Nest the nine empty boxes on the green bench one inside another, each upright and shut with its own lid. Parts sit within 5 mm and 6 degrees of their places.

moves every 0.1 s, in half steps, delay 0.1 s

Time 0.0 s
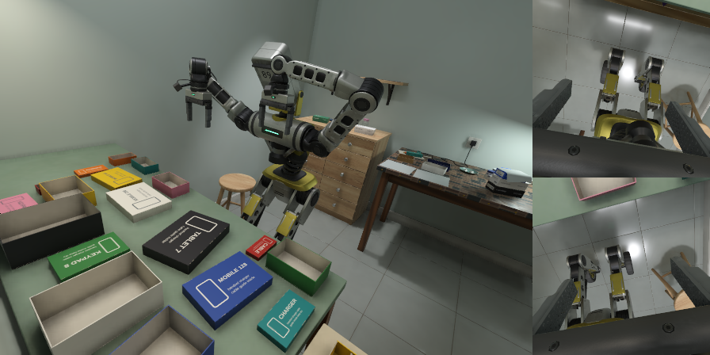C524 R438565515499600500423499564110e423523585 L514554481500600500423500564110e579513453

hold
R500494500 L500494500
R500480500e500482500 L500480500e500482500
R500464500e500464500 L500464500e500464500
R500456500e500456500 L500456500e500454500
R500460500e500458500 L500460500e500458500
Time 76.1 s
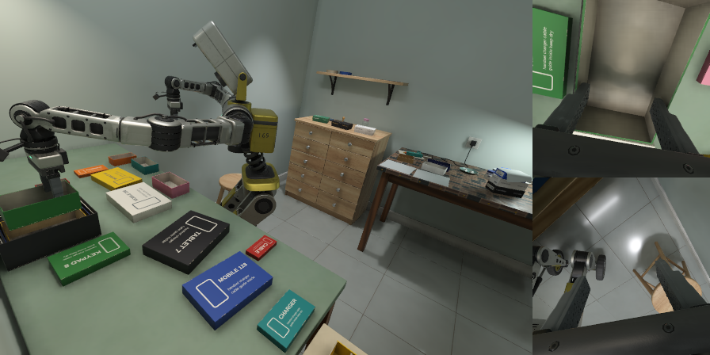C524 R385591598500600500453500588078e430547653 L368597403501600500421500561071e437550420

hold
hold
hold
L495522505
L491544509
L495560509500502500500
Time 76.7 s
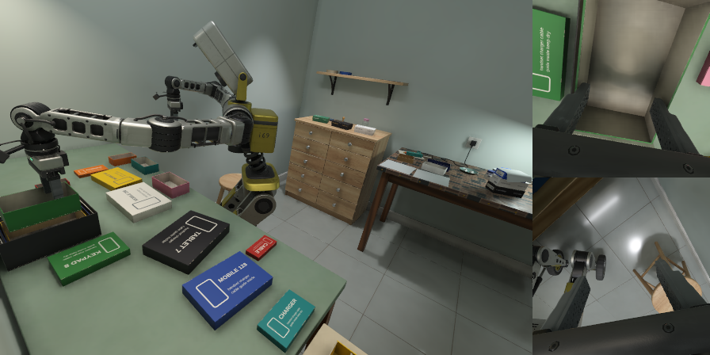C524 R385591598500600500453500588078e430547653 L367599404500600500421500562071e437551420

L498564502
L500564500
L500560500
L500544500
L500528500
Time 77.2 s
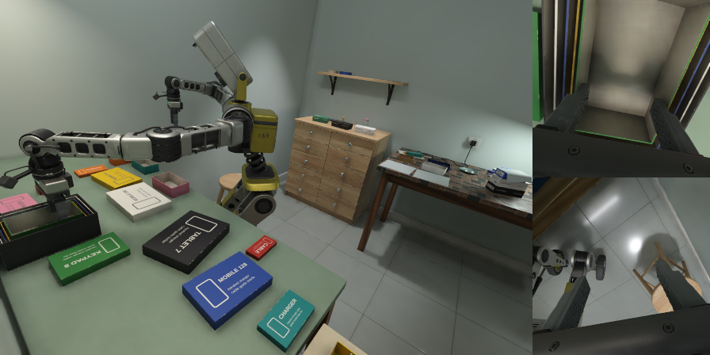C524 R385591598500600500453500588078e430547653 L367617404500600500422500562071e437559420

L500512500
hold
hold
L500500500500500500490
L500500500498500500490
L500500500498500500490
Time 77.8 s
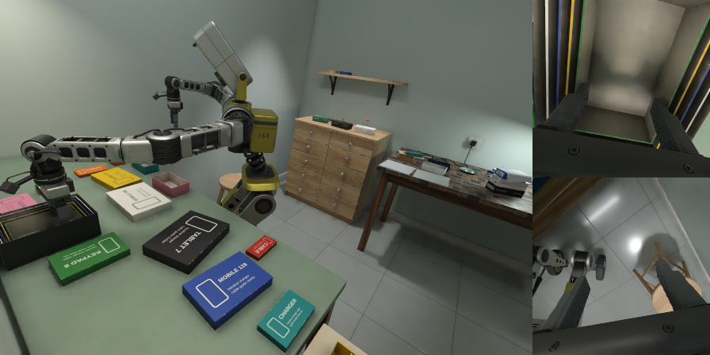C524 R385591598500600500453500588078e430547653 L367618404500600500422500562061e437560420

hold
L500500500502500500510
hold
L500500500500500500500
L500500500
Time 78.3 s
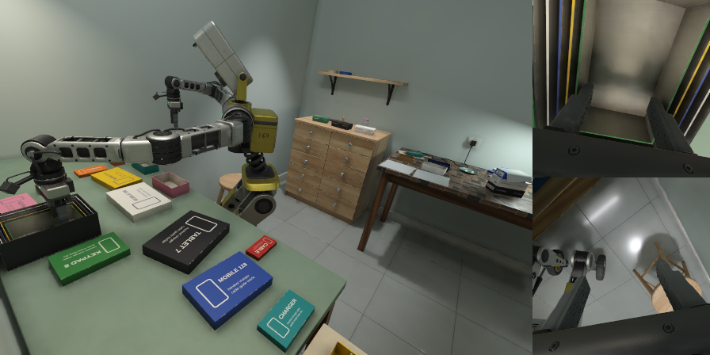C524 R385591598500600500453500588078e430547653 L367618404500600500422500562064e437560420

L500500500
hold
hold
L500482500e500482498
L500458500e502474496
L505430505500502500500
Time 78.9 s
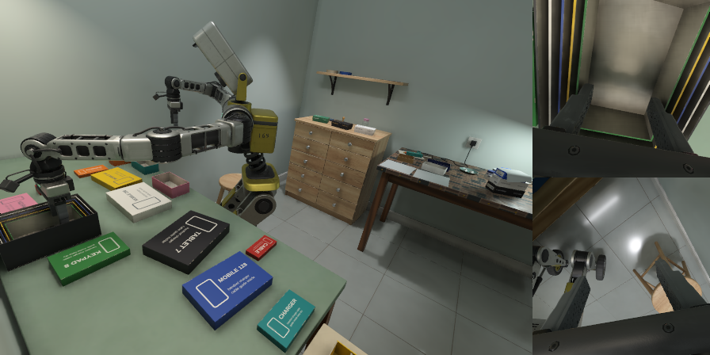C524 R385591598500600500453500588078e430547653 L367614404500600499422500562064e437557420

L510418515500508500500
L524442533500520500500
L541478554500532500481
L548498565500538498500
L548500567502538498500
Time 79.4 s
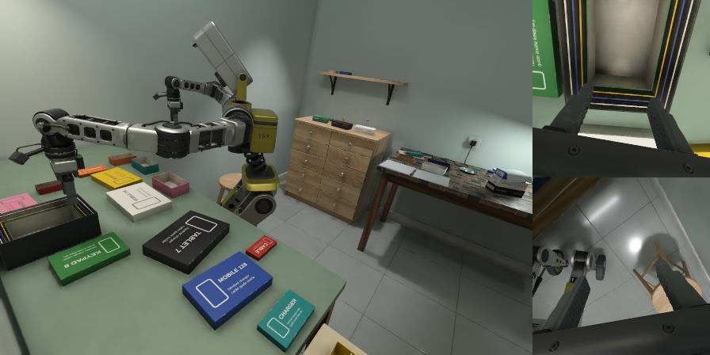C524 R385591598500600500453500588078e430547653 L374602415500600499436501577045e446553414

L548502567502538500500
L550502565502538500500
L550502565500538498500
L548502567500538498500
L546502567502538500500e525496491
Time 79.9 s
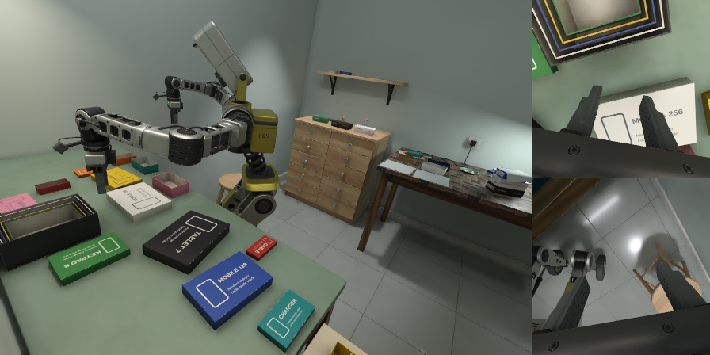C524 R385591598500600500453500588078e430547653 L388603432500600499467501594045e456554410

L548500565502538500500
L548500565502538498500
L548500565502538498500
L548500565500538500500
L548500565500538500500
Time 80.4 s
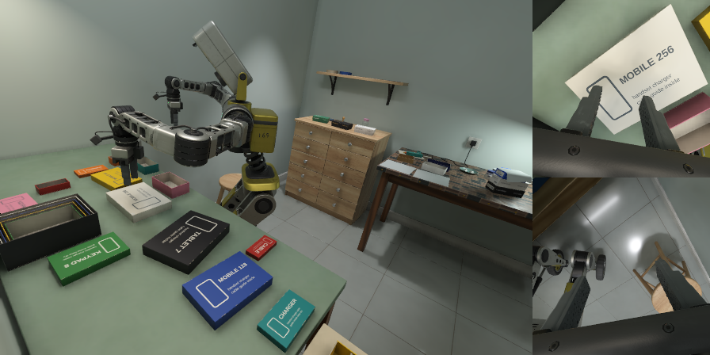C524 R385591598500600500453500588078e430547653 L401602449500600499502501600045e460554408

L548502565502538498500
L548502565502538498500
L548500565500538500500
L546500565500536500500e479490509
L546500565500536500500
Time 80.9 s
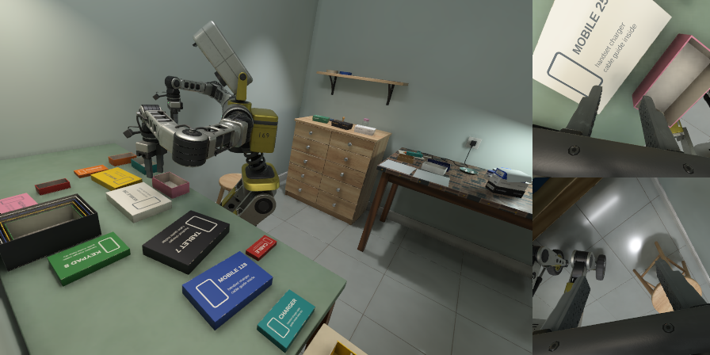C524 R385591598500600500453500588078e430547653 L412603465500600499533501594045e458554409

L546502565502538498500
L538518564502534498500
L527538557500528500500
L512552537500516500500
L500554514502506500500
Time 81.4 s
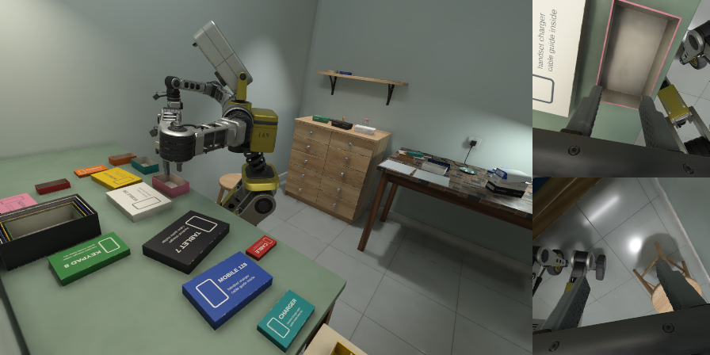C524 R385591598500600500453500588078e430547653 L422610481500600499560501580045e447555414

L496536502
hold
hold
hold
L500514500
L498530500
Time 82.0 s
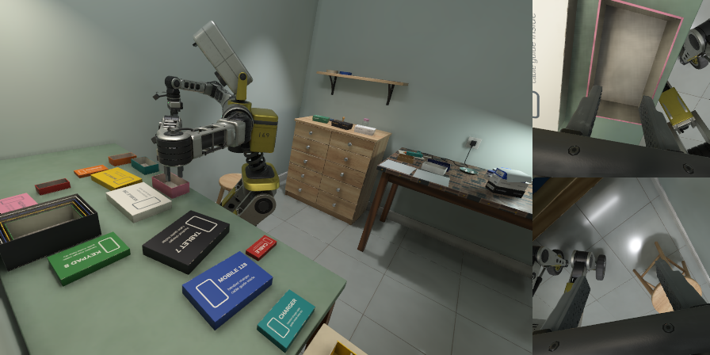C524 R385591598500600500453500588078e430547653 L422614482500600500560500580045e446558414

L498536500
L500532500
L500520500
L500508500500500500517
hold
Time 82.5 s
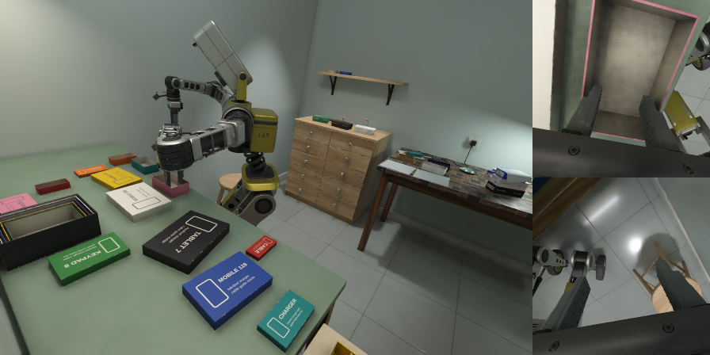C524 R385591598500600500453500588078e430547653 L422622482500600500560500580045e446561414

hold
hold
L500498500
L500492500
L500480500
L500454500
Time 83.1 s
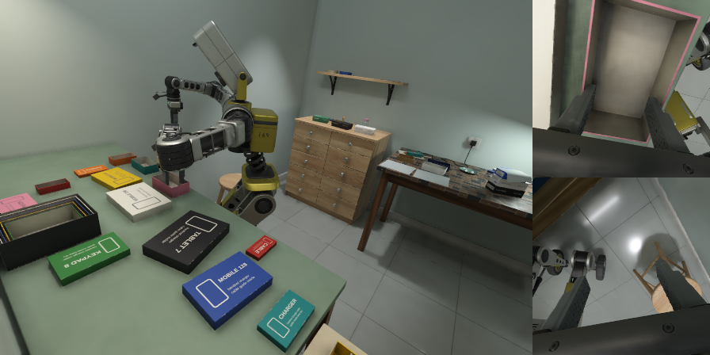C524 R385591598500600500453500588078e430547653 L422621482500600500560500580058e446560414

Re500502500 L500428498e502460498
L498410496500498500500
L495406491500494500500
L482428470500484500500
L468458447500472500500
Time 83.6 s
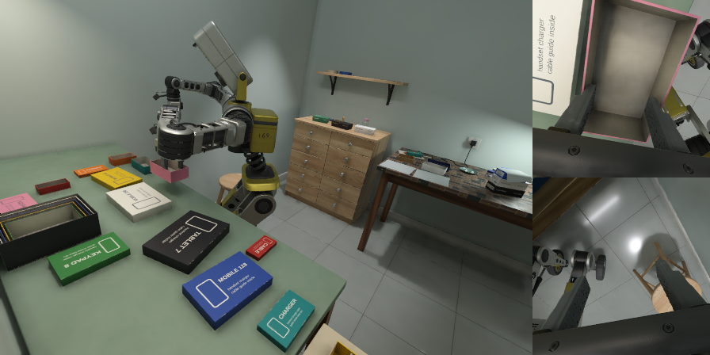C524 R385591598500600500453500588078e430547653 L421600480500600500558500582058e449551413

L460484436500466500500
L460496436500464500500
L460502436500464500500
L458502436500464500500
L459502438498464500500
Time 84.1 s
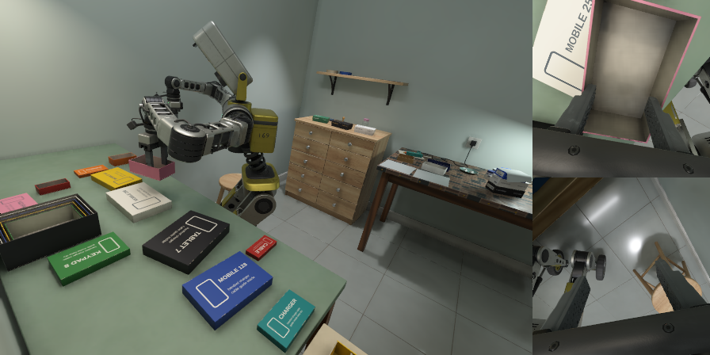C524 R385591598500600500453500588078e430547653 L410597464500600501529499596058e457552409

L459502438498464500500
L456502437500464500500
L456500437500464500500
L457500439498466500500
L457500439498466500500e492496503
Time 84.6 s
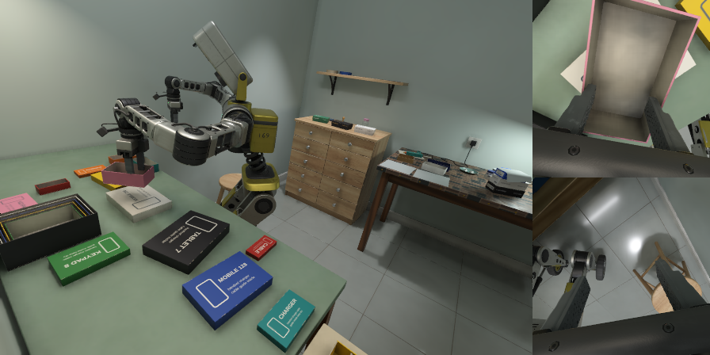C524 R385591598500600500453500588078e430547653 L399597447501600500496500600058e458553409

L457502439500464502500e494490503
L454500437500464502500e487492506
L454500437498466500500e483502506
L454500437498466500500e475502509
L452502437500464502500e471496511
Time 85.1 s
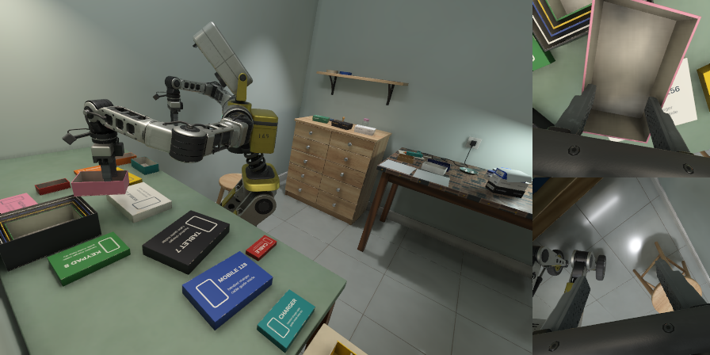C524 R385591598500600500453500588078e430547653 L386597430501600500464500593058e454552410

L452502437500464502500
L452500437498464500500
L452500437498464500500
L450502435500466500500
L452502437500466502500
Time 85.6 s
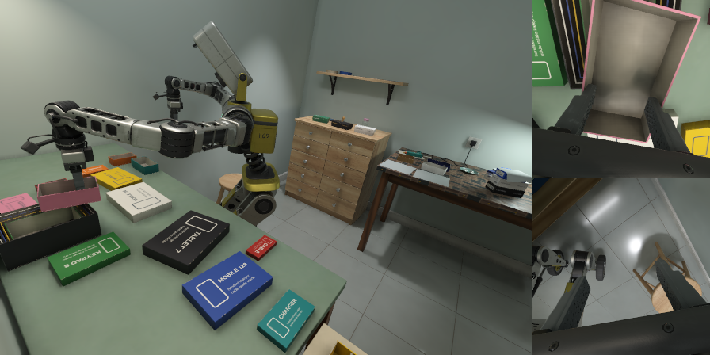C524 R385591598500600500453500588078e430547653 L373598413500600500435500576058e443551416

L460500448498472502500
L469500461498480500500
L484500480498488500500
hold
hold
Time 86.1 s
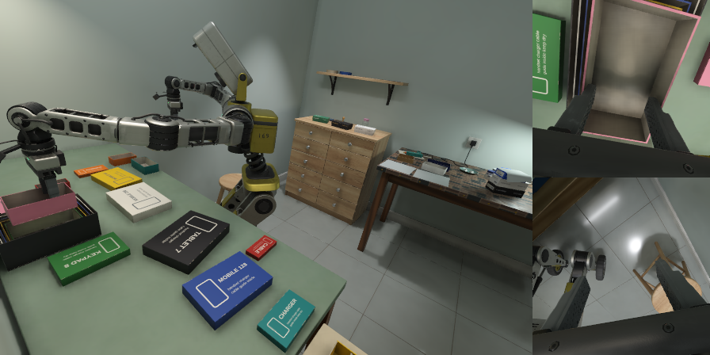C524 R385591598500600500453500588078e430547653 L365598403500600500422500562058e434551422

hold
L500522498
L500544498
L500560498
L500562500
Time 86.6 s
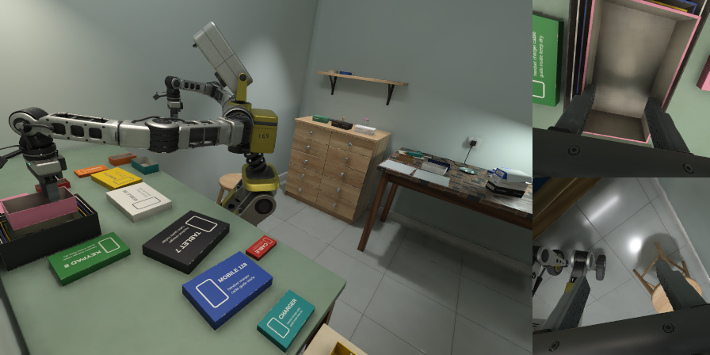C524 R385591598500600500453500588078e430547653 L365604403500600500422500562058e435554422

L500562500
L500556500
L500542500
L500526500
L500512500
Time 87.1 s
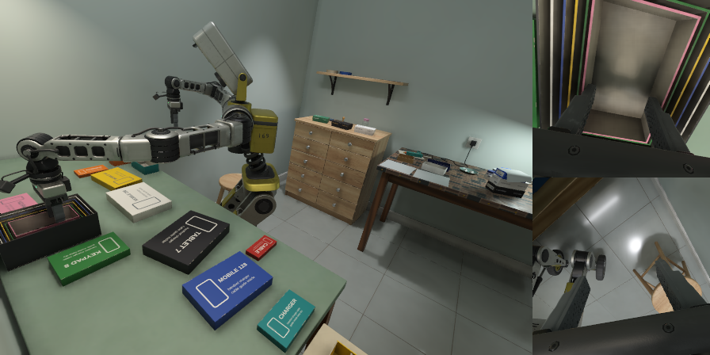C524 R385591598500600500453500588078e430547653 L366618403500600500422500562058e435560422

hold
hold
L500500500500500500490
L500500500500500500490
hold
